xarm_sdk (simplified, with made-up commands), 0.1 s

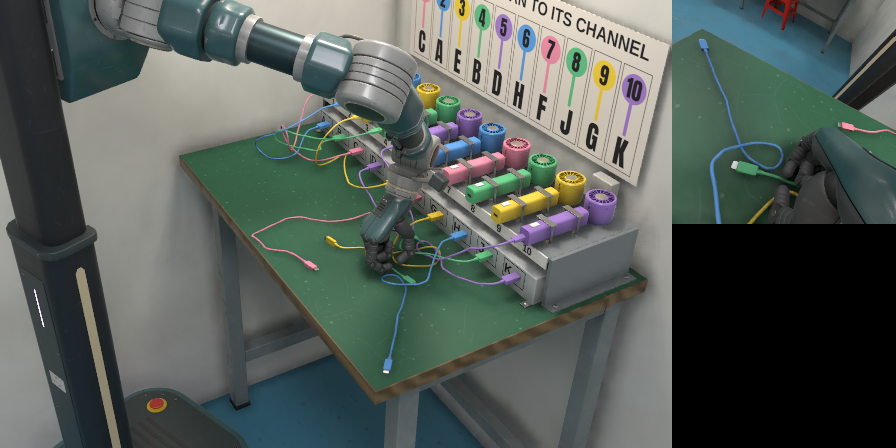R 325 -432 2, 10 -27 -96, -90 38 -20, 2, tips 18 34 106, 18 60 108, 6 43 74, -10 40 65, -21 39 59. Base. Camera -665 -1125 892, 64 54 -55, 65 -76 0
arm.set_servo_cartesian([324.6, -432.0, 2.3, -168.4, -11.9, -115.2])
arm.set_gripper_position(22)
arm.move_thumb(18.1, 34.2, 105.9)
arm.move_index(18.4, 60.0, 107.6)
arm.move_middle(6.2, 43.3, 74.1)
arm.move_ring(-9.8, 40.1, 65.5)
arm.move_little(-21.3, 38.9, 59.1)
base.move(0.0, 0.0, 0.0)

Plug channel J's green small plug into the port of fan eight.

arm.set_servo_cartesian([324.4, -431.4, -1.1, -168.4, -11.8, -115.1])
arm.set_gripper_position(38)
arm.move_thumb(17.1, 33.2, 105.9)
arm.move_index(18.3, 61.4, 108.1)
arm.move_middle(6.2, 43.4, 74.7)
arm.move_ring(-9.9, 40.2, 65.7)
arm.move_little(-21.1, 38.7, 59.2)
base.move(0.1, -0.1, 0.0)
